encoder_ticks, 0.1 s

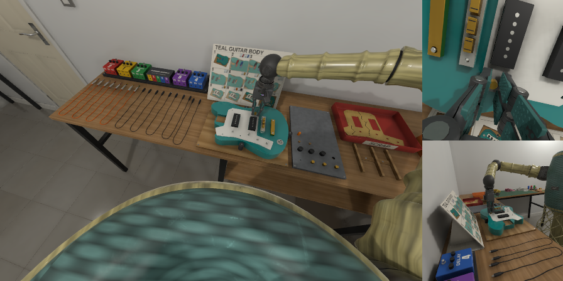R joints 108 41 63 107 -81 -73 -108, 719 -156 91, 0 0 -100, 19 98 0, 15. Torso joints 649. Base. Head 7 55. Camera 122 8 637, 57 7 -82, 12 -99 0
3280,2518,2768,3268,1128,1221,821,15,649,0,0,2048,2126,2674

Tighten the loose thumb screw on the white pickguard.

3268,2521,2774,3269,1118,1222,597,0,648,0,0,2048,2125,2673
